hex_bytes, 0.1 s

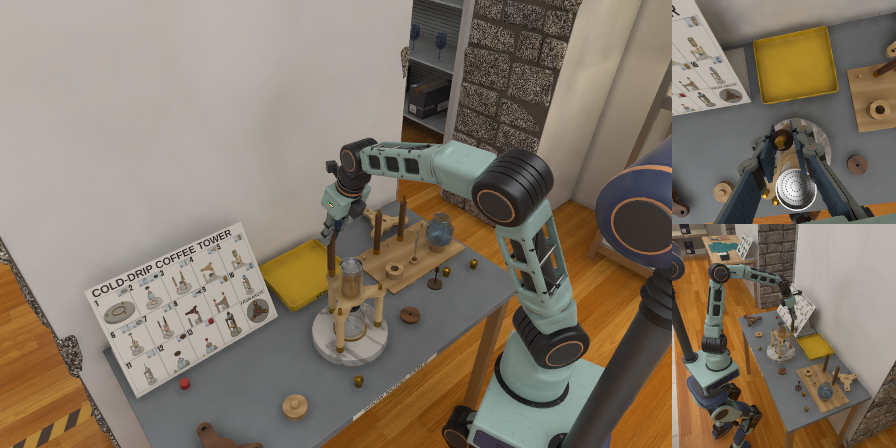R -17 769 929, -23 94 24, 72 0 69, 21. Base. Camera 1846, 0 62 78, 100 1 0

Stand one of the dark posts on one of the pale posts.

7F27FF826800800800EBC800800800
